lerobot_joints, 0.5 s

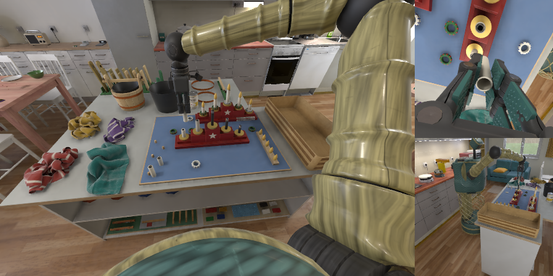R joints 135 35 53 106 -57 -74 -22, 694 -129 245, 0 1 -100, -97 23 0, 17. Torso joints 558. Base. Head -20 43. Camera 128 -29 592, 69 -25 -68, -34 -94 0
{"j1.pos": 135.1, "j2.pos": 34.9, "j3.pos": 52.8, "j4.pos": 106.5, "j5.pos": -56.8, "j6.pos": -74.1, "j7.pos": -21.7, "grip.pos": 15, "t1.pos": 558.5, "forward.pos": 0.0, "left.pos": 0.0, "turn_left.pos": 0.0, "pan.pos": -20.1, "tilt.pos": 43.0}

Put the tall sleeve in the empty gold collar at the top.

{"j1.pos": 140.3, "j2.pos": 44.1, "j3.pos": 50.7, "j4.pos": 105.5, "j5.pos": -57.3, "j6.pos": -81.9, "j7.pos": -29.7, "grip.pos": 12, "t1.pos": 558.6, "forward.pos": -0.1, "left.pos": 0.0, "turn_left.pos": 0.0, "pan.pos": -20.0, "tilt.pos": 43.0}
